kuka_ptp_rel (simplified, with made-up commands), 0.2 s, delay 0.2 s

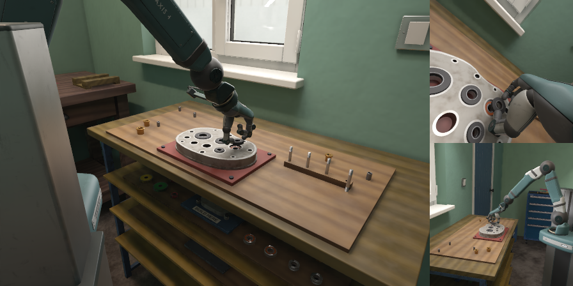R joints 69 14 124 4 0, 251 -458 66, 0 0 -100, 36 -93 0, 17, tips 17 24 106, 17 68 108, 6 44 65. Torso joints 552. Base. Camera -421 -224 385, 88 -22 -41, -24 -97 1

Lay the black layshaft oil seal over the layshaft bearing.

PTP_REL {A1 -0.01, A2 0.09, A3 0.09, A4 -0.22, A5 -0.19}
GRIP(2.0)
